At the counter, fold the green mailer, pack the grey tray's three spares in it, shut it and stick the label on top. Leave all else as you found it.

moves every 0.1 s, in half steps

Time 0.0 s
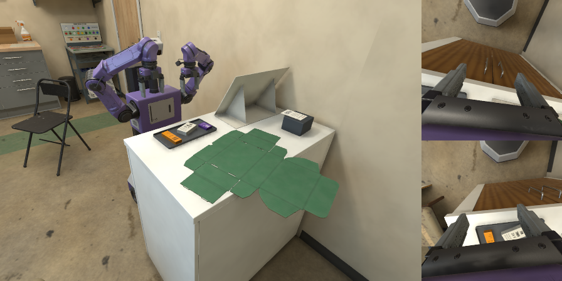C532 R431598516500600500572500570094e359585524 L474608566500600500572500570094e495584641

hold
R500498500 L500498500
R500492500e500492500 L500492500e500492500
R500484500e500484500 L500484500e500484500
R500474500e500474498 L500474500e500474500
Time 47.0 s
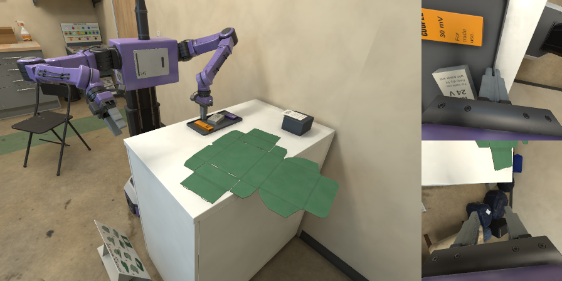C532 R427595416557568454553427457050e321562480 L497634530499600499433500575003e528537596

L579500567
L581500566
L581500566
L579500567
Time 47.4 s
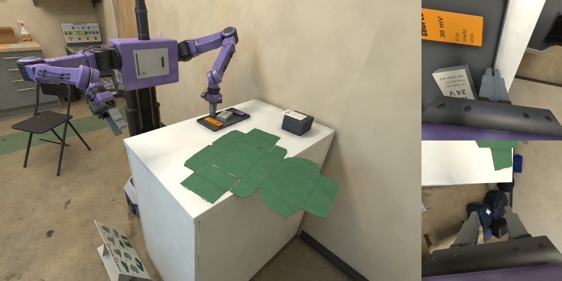C532 R427595416557568454553427457050e321562480 L510634541499600499433500575003e530538611

L581500566
L581500566
L581500566
L581500566
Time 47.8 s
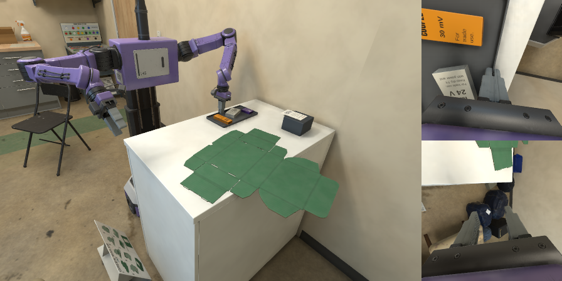C532 R427595416557568454553427457050e321562480 L523634552499600500433500575003e530541627

L579500567
L581500566
L578500563
L567500554
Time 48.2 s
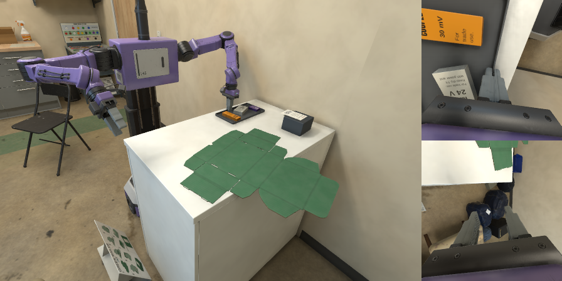C532 R427595416557568454553427457050e321562480 L536634563500600500433500575003e528547640

L554500544
L534500528
hold
hold
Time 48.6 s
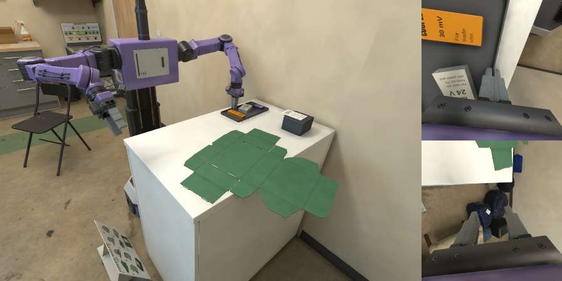C532 R427595416557568454553427457050e321562480 L542634569500600500433500574003e526551647

hold
hold
hold
R557508501500500500460 L500494500500500498521
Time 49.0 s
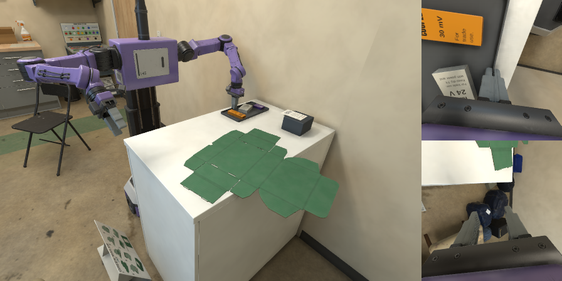C532 R427595416557568454553427457050e321562480 L542634569499600500433500574003e526551647

R611516502500500500460e586518445 L500482500
R658522502500500500467e622524428 L500444498e493524521
R674524502 L503410494e493530521
R676524504 L504390471498498498500e500500500
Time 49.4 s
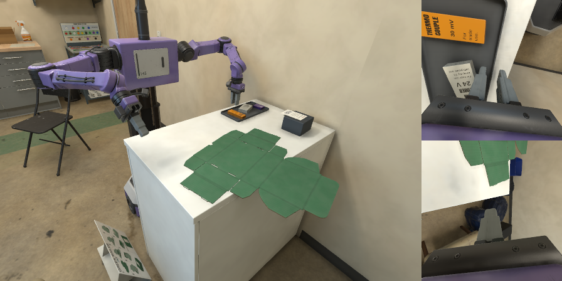C532 R451599417557569455553427457000e337565471 L543625568500600499433501574024e525554649

R676522506 L505394441495496495500e511446458
R674522506 L505422397493494491500e519402415
R674524504 L506452360488492487500
R676526502 L507472336486492486500
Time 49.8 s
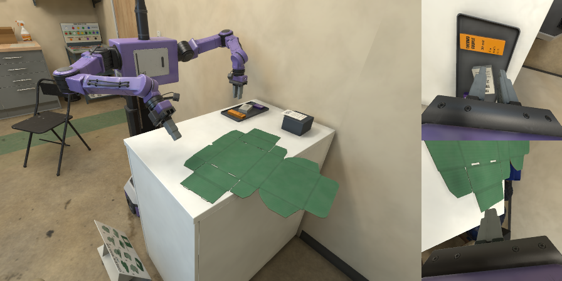C532 R479603418557569455553427456000e364568465 L544612552506600496431507572024e527543639

R668524503 L506480326482492484500
R620514505 L506482326482492484500
R565506506 L506482328480490484500
L506480328482490484500
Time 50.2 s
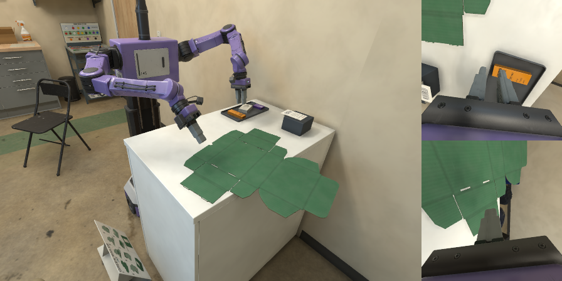C532 R498606420557569455553427457000e386568468 L547610525515598488428519567024e529534614

L504478328482490484500
L506480328482492484500
L510482327482492482500
L513482329482490482500
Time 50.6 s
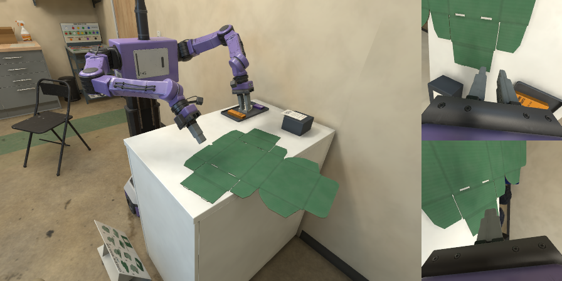C532 R498606419557568454553427457000e386568469 L548606496525595481428531561024e525534591

L510480339482490484500
L506484384486494488500
L502490435
hold
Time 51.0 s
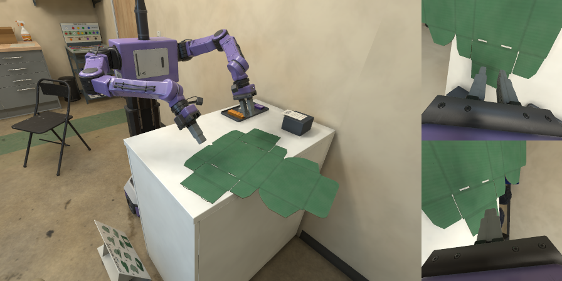C532 R498606419557568454553427457000e386568469 L549604478531592476428539557024e518539573

hold
hold
hold
hold
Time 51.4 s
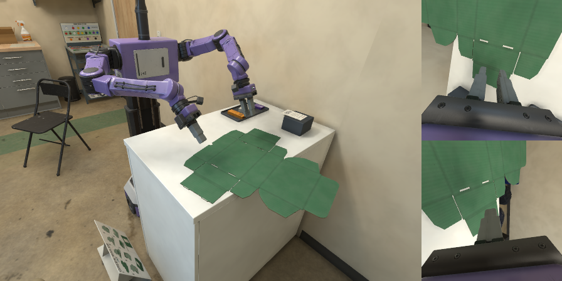C532 R498605419557568454553427457000e386568469 L550604478532592475428540556024e517539573

R498500498
R498500498
hold
hold
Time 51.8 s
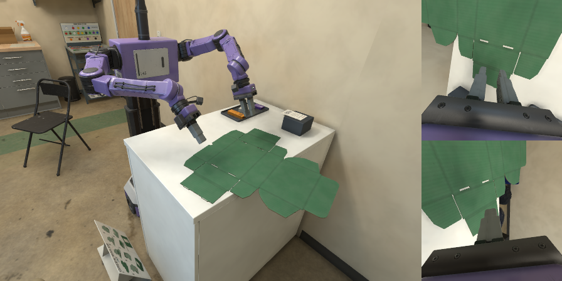C532 R498606419557568454553427457000e386568469 L550604478532591475428540556024e517539573

hold
R504544498 L504544498500500500516
R507586495 L508586497
R511624495e520564518 L512626497
R513630492 L513630494
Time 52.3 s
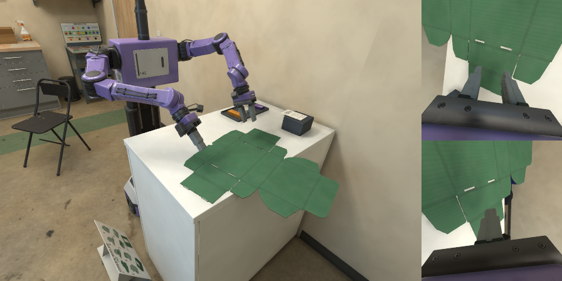C532 R499616418557568454553427457000e388573470 L551615478532592475428540556040e518544571

R510612497 L509612495
R502586500 L504584498
R498562502 L500562500
R498548502 L498548502
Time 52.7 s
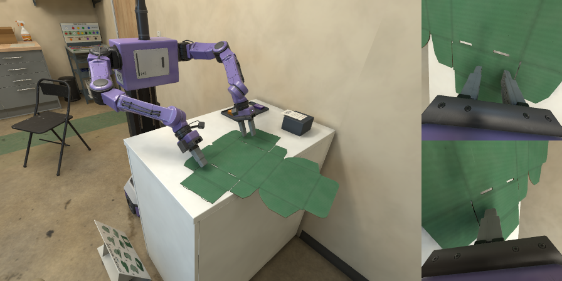C532 R500632418557569454553427457000e391581473 L552631477532592475428540556040e518553568

R500532500 L500532500
R498522500 L500522500
R488522503507502507500 L492522501
R473522507512504515500 L480520503502502502500
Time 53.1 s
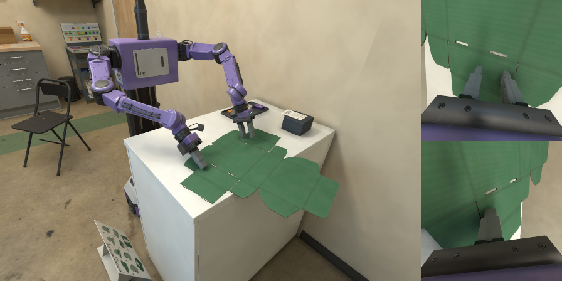C532 R500634418558567454552426458000e392582473 L552633477532591475428541556037e518554568

R448522517516506518500 L462520505500506502500
R426524523517508520500 L443520509502508502500
R411524527519510520500 L429520509502510502500
R401526527519510522500 L420522508502510502500
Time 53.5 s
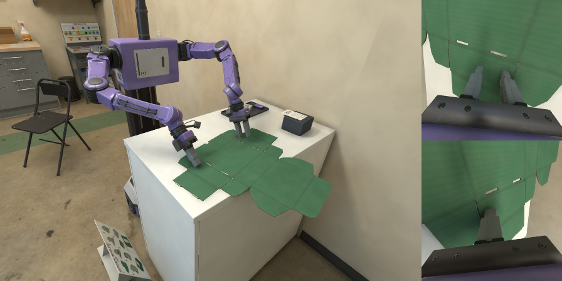C532 R492634422551574456556433452000e385579470 L546632479532591473431542558036e519551570

R401526527521512522500 L418524508502510502500
R403526530521512522500e436486486 L423522510502510502500
R410526534521510522500e438492492 L427522515502510504500
R410526540521510522500e441490493 L426524523502508504500
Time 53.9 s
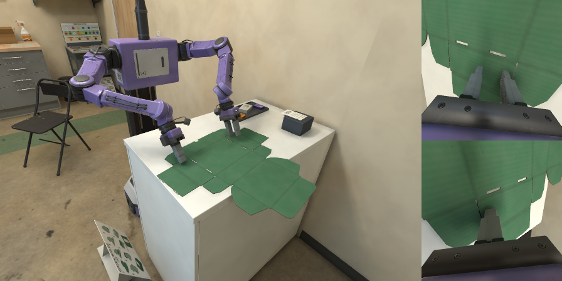C532 R477634426541582460559443443000e374576467 L534632480531591471434542562036e519547571

R409526546521508520500 L423522530502508504500
R410526550521508520500 L424522536502508504500
R414526555516508516500 L427522542
R420526556514508514500 L431522545502506504500
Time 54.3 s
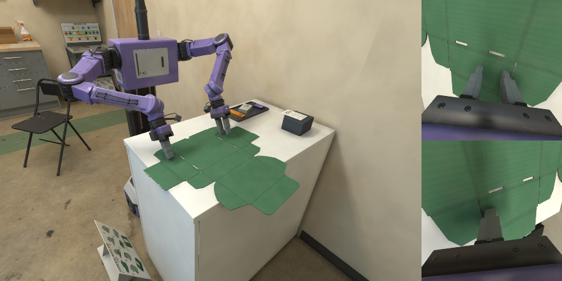C532 R463634433533588465560452436000e364574466 L523632485529591469437542565036e520543574

R423526562 L434524551
R424526568509506509500 L433522557504506501500
R424526570e437504512 L433522561
R428526572507504505500 L435522563504504503500
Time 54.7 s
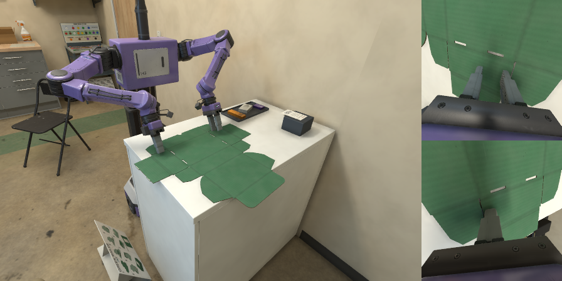C532 R453634441530589466560455434000e353572467 L514632491529591469439542567036e520539577

R432524569507504505500 L441522562502504504500
R433526573507504505500 L440524564
R429526576507504507500 L438522566504504503500
R427526576507504505500 L436522569
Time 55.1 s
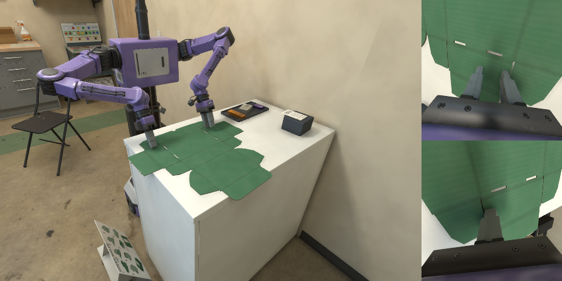C532 R442634453529589465558455432000e343571469 L503633501528591468440542568036e521536580

R431524573507504505500 L440522564504504501500
R432524571507506505500 L441522562
R431526573 L442522564504504501500
R431524573 L440522564
